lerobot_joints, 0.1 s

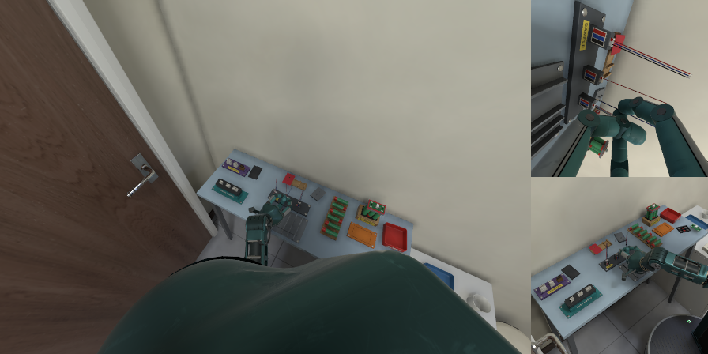R joints 36 -7 103 -15 -67 43, 365 -337 91, 31 -90 -30, -4 -33 94, 9, tips 0 22 118, 6 4 150, -8 5 151. Torso joints 720. Base. Head -35 55. Camera 89 -41 824, 47 -33 -82, -57 -82 0
{"j1.pos": 35.6, "j2.pos": -6.5, "j3.pos": 103.1, "j4.pos": -15.1, "j5.pos": -66.6, "j6.pos": 42.7, "grip.pos": 6, "thumb_x.pos": 0.0, "thumb_y.pos": 22.3, "thumb_z.pos": 118.5, "index_x.pos": 6.2, "index_y.pos": 3.6, "index_z.pos": 150.1, "middle_x.pos": -8.0, "middle_y.pos": 4.6, "middle_z.pos": 150.7, "t1.pos": 720.0, "forward.pos": 0.0, "left.pos": 0.0, "turn_left.pos": 0.0, "pan.pos": -34.9, "tilt.pos": 55.0}

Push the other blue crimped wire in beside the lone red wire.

{"j1.pos": 36.2, "j2.pos": -7.0, "j3.pos": 99.2, "j4.pos": -19.6, "j5.pos": -58.6, "j6.pos": 38.4, "grip.pos": 0, "thumb_x.pos": 0.0, "thumb_y.pos": 22.2, "thumb_z.pos": 118.5, "index_x.pos": 1.9, "index_y.pos": 1.0, "index_z.pos": 147.6, "middle_x.pos": -4.5, "middle_y.pos": 2.3, "middle_z.pos": 148.7, "t1.pos": 720.0, "forward.pos": 0.0, "left.pos": 0.0, "turn_left.pos": 0.0, "pan.pos": -34.9, "tilt.pos": 55.0}
